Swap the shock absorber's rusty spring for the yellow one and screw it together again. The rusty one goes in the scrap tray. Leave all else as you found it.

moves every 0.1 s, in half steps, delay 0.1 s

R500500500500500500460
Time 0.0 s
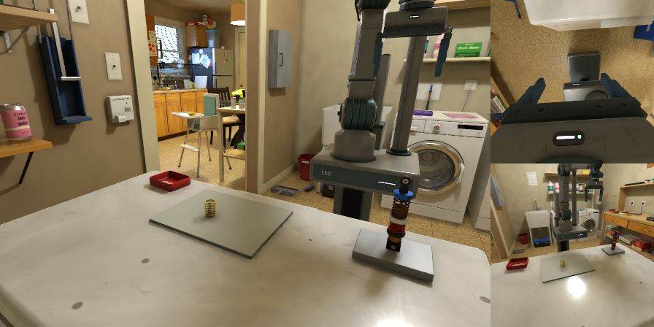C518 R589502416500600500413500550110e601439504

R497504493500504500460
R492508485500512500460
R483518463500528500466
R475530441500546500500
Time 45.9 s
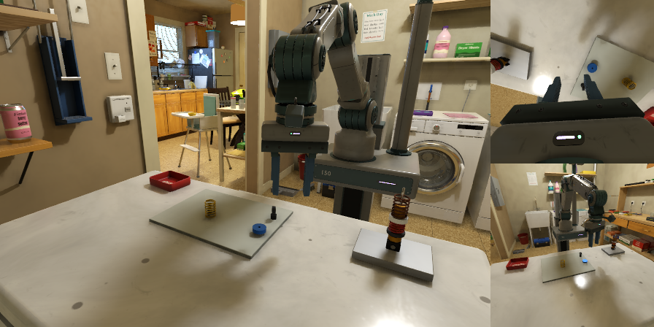C518 R522553369500600500400500510045e556472448

R598454471
R599456473
R597464473
R597472473
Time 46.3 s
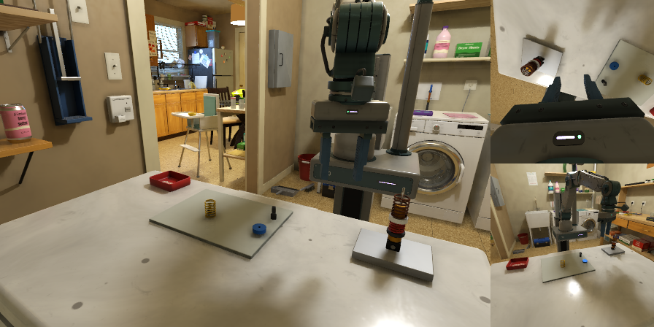C518 R543544364500600500400500510045e566467447

R593486474
R585498475
R564510481
R536518489
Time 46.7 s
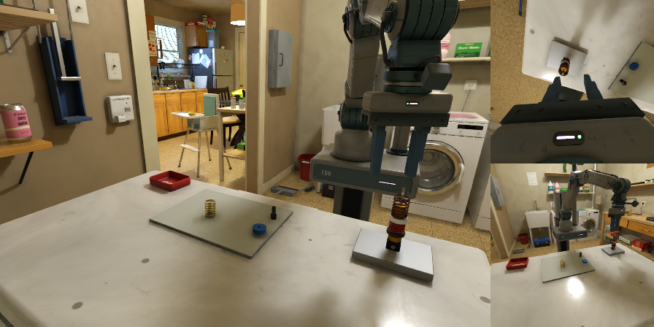C518 R561541359500600500400500510045e574465445

R515518496
hold
hold
hold
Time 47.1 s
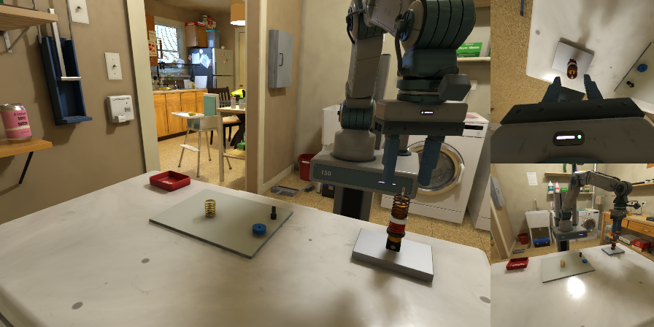C518 R564544358500600500400500510045e576466443

R500512500
R500526498
R500542500
R500548500
R500542500
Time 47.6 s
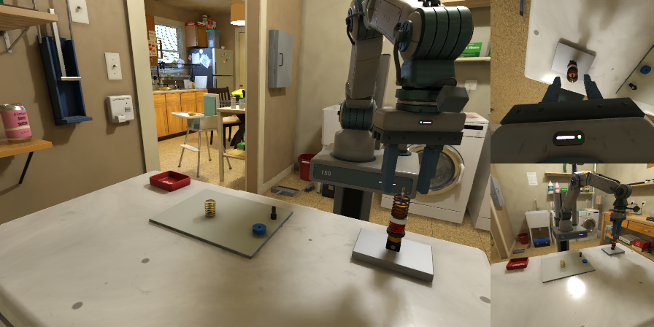C518 R564549358500600500400500510045e575467442

R500532500
R500518502
hold
R500500500
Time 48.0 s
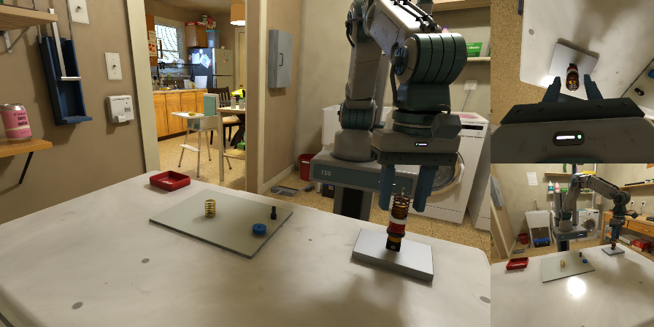C518 R564556358500600500400500510045e575469441

hold
R500500500500500500460
R500500500500500500460
R500500500500500500469
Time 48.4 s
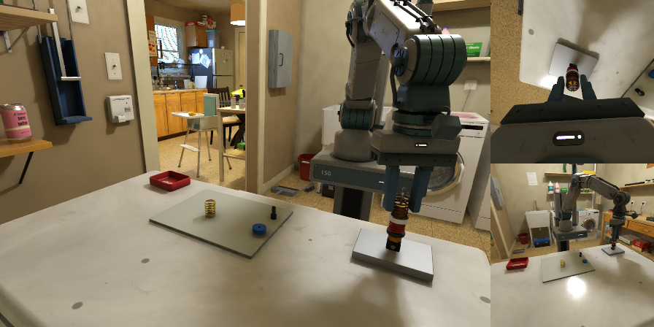C518 R564556358500600500400500510024e575469441

hold
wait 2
R500486500
R500470500
R500444500
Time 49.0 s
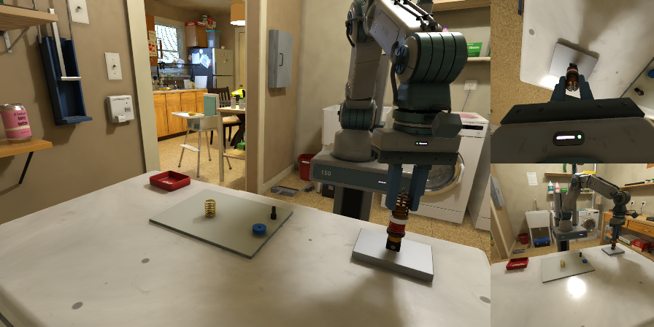C518 R564554358500600500400500510024e575469441

R498428502
R495430505
R486446510
R463466527502504500500
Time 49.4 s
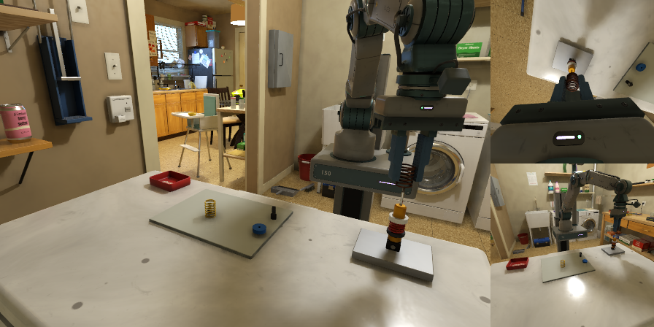C518 R564542358500600500400500510024e576465444

R437480543500506500500e474482536
R418496560500508500500
R411506565500508500500
R409512565500508500500
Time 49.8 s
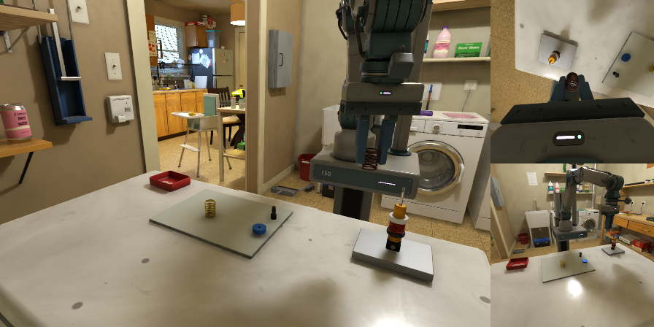C518 R550538368500600500401500514024e572462450

R409514567500508500500
R409518567502508500500
R409518567502508500500
R409518565500506500500
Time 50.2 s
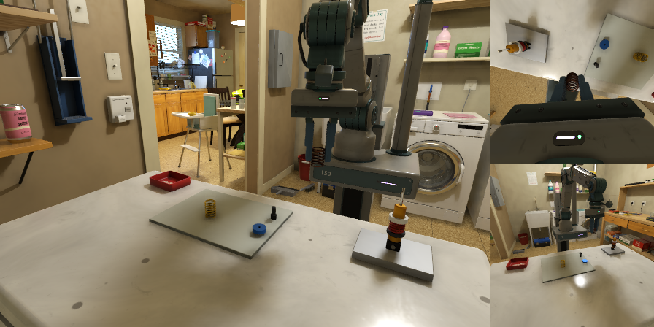C518 R531541381500600500402500519024e566459458

R409518567500506500500
R409518567500508500500
R409520565500508500500
R409520565500508500500
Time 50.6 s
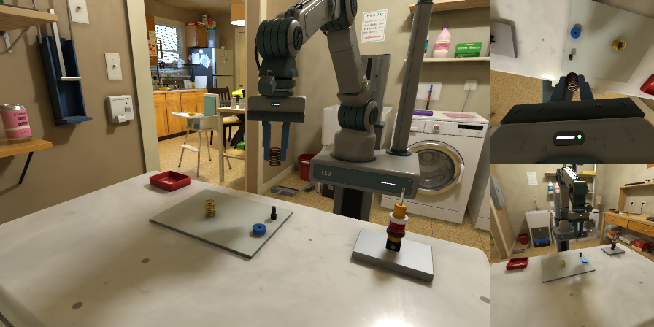C518 R512545394500600500403500525024e559459464

R409518565500508502500
R409518567500508502500
R409518565500508500500
R407518565500508500500
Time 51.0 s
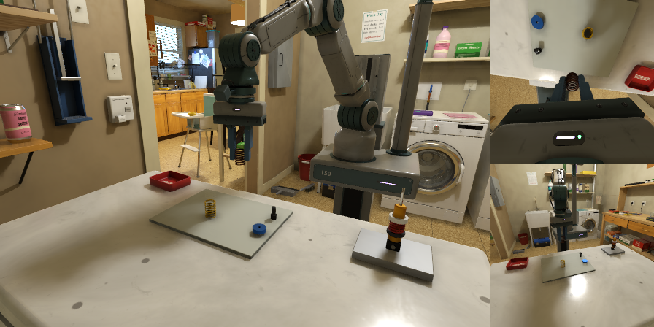C518 R493549408500600500405500530024e552461468

R409518567500508500500
R409518567500508502500
R409520565500508502500
R409520565500508500500
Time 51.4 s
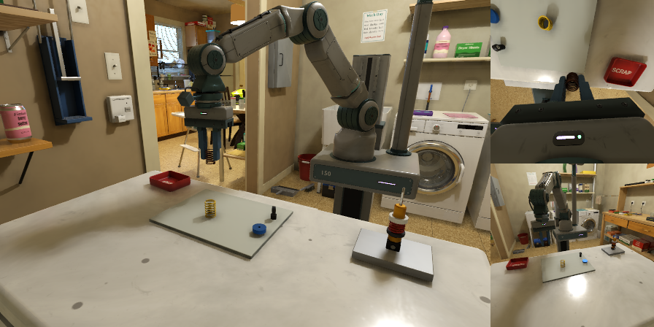C518 R474553421500600500406500535024e542467472

R409520567500508500500
R409520565500508500500
R411524563500506500500
R422534557500506502500
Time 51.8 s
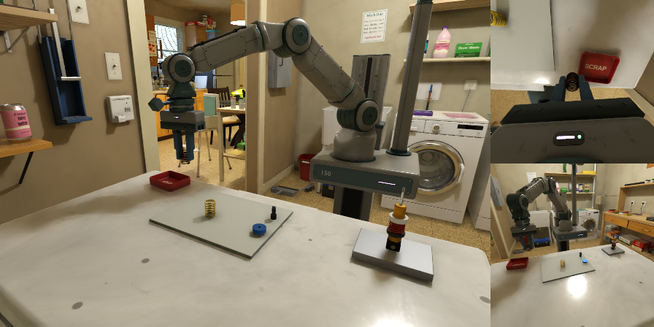C518 R455557434500600500409500541024e531476475

R436542547500506502500
R462540526
R484534510
R498518502
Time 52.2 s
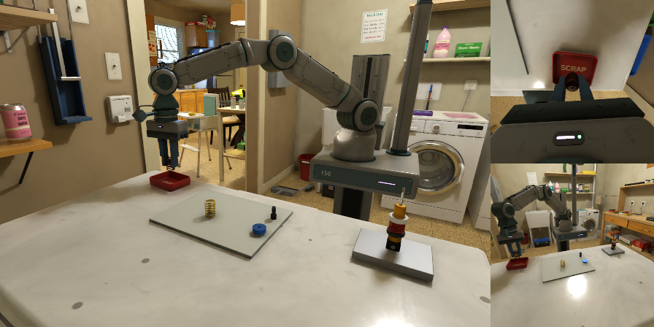C518 R443565442500600500410500543024e522486478

hold
hold
R495508493
R488518486
R488534486
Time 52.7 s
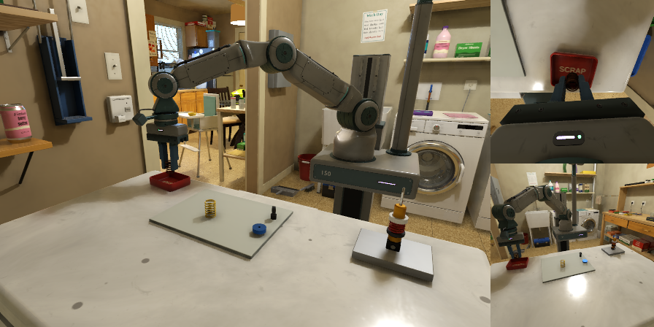C518 R443567442500600500410500543024e522488477

R491540491
R497534495
R498520498
R500510500
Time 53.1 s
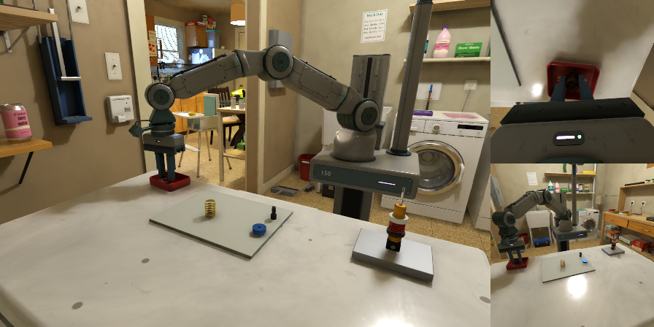C518 R441574440500600500410500543024e519494475

hold
hold
R500502502500500500513
hold
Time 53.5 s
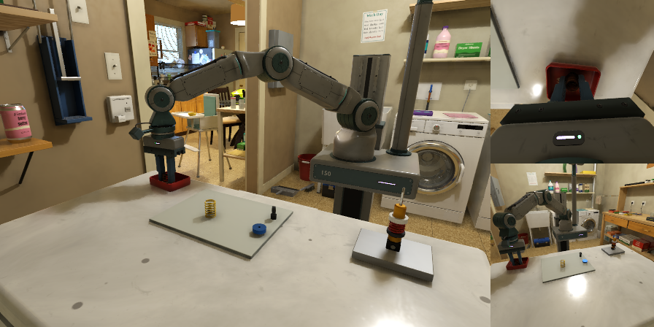C518 R441575440500600500410500543024e519494475

hold
hold
R502492498
R500482500
R503464496
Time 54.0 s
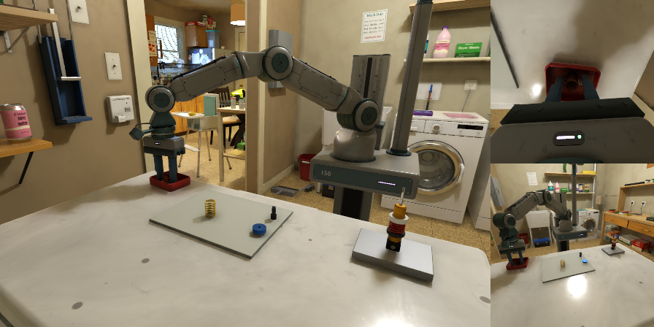C518 R441575440500600500410500543037e519494476

R505448493
R520442477500496500509
R536448453500490500500
R553464431502486498500
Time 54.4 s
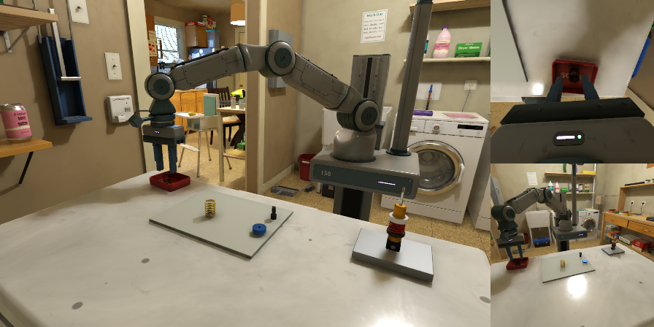C518 R443566438499600499409500542045e521490475

R561478420502484498500
R566488415500482500500
R566492415500482500500e529480472
R566494415500482500500
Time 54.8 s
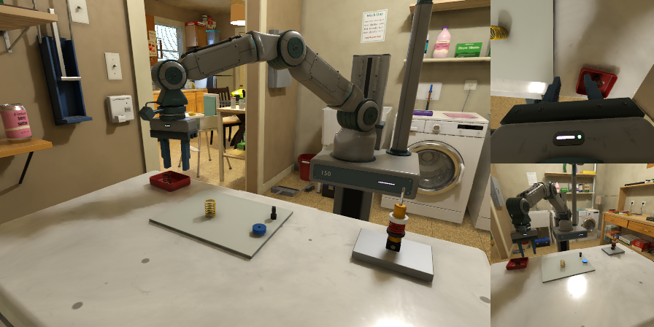C518 R455560423500600500405500532046e528484469

R566496415500482500500
R568498413500482500500
R568500413500484500500
R561508422500484500500
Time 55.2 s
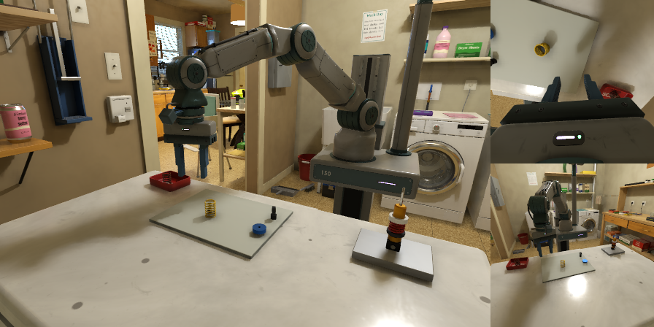C518 R469559405499600500402499519046e534481462

R551516433498486500500
R536522453498490500500
R518526476
R505522495
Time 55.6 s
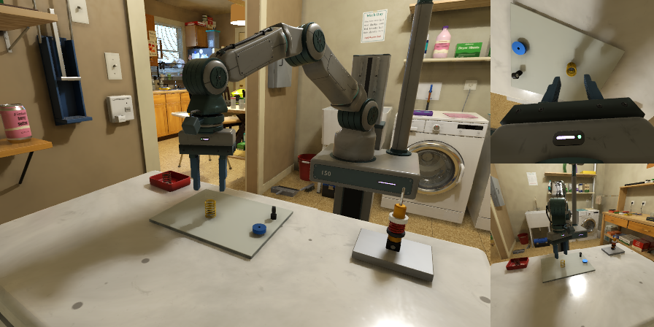C518 R480562391499600500401500510046e538483455

R500512500
hold
hold
R496506501
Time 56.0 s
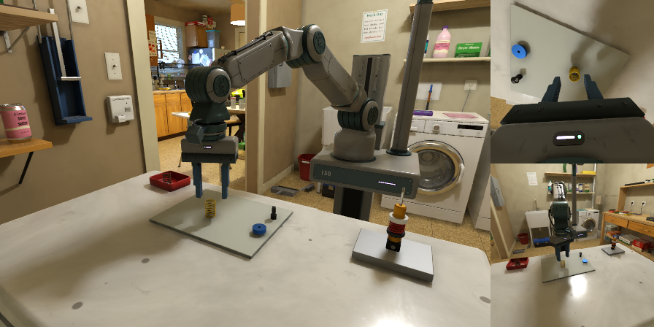C518 R480565391500600500400500510046e537484454

R492516501
R494530501
R496538499
R500536500
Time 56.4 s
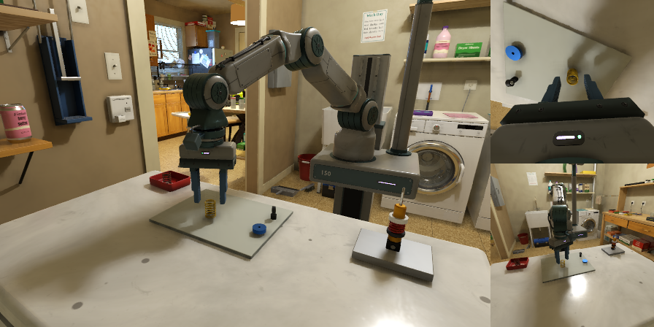C518 R479569391500600500400500510046e536485454

R500526500
R500512500
R500504500
hold
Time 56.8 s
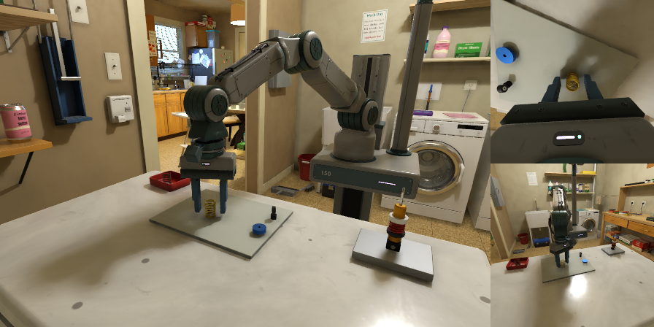C518 R479574391500600500400500510046e535487453

R500500500500500500460
R500500500500500500460
R500500500500500500471
hold
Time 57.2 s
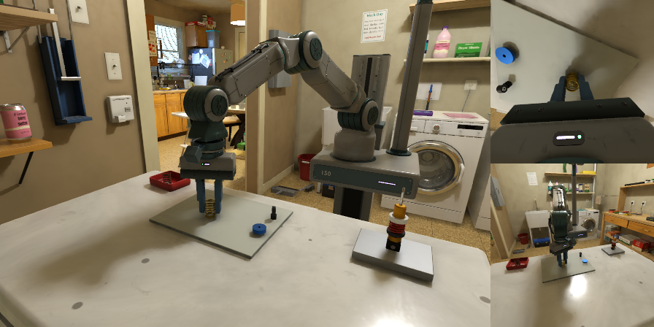C518 R479574391500600500400500510024e535488453

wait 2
R500488500
R500474500
R502452498
R509436497
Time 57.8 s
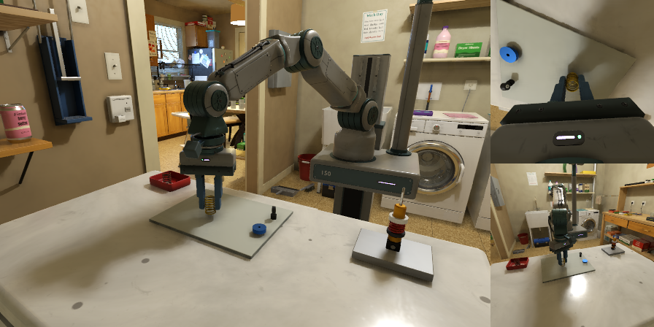C518 R479571391500600500400500510024e536487453

R530430488
R556436478
R578446469
R588456465
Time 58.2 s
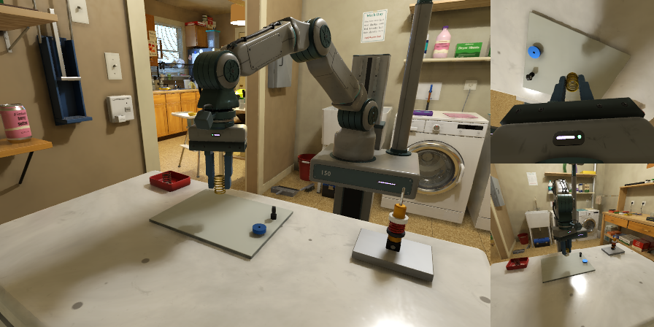C518 R487557387499600499400499510024e541480454

R593466464
R595470462
R595470462
R595470462
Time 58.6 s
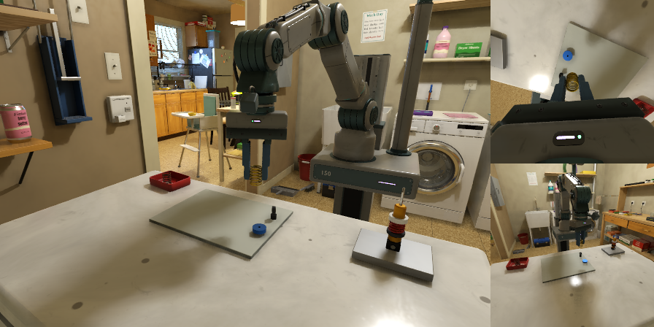C518 R504551381499600500400499510024e551471453

R595472462
R597472462
R597472462
R595472462
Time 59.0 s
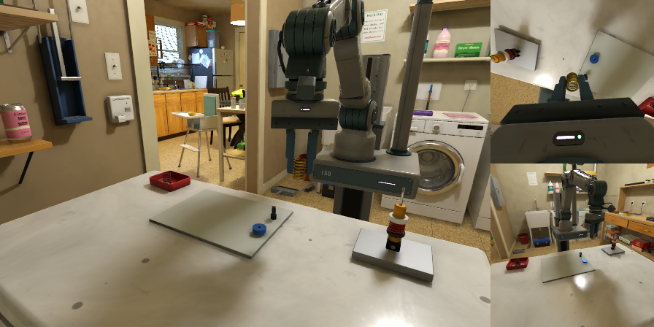C518 R526544372499600500400500510024e561466451

R595474460
R597476460
R597480460
R595488462
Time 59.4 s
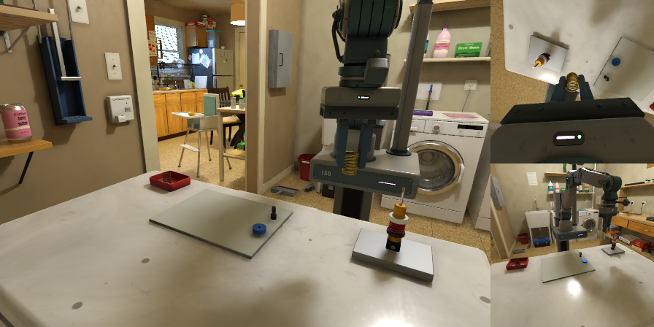C518 R547539365500600500400500510024e570464449

R584500466
R571510473
R543518482
R520520491
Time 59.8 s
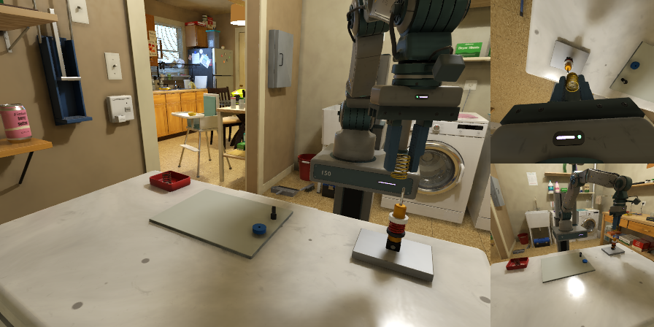C518 R563539358500600500400500510024e577465445

R504514499
hold
hold
hold
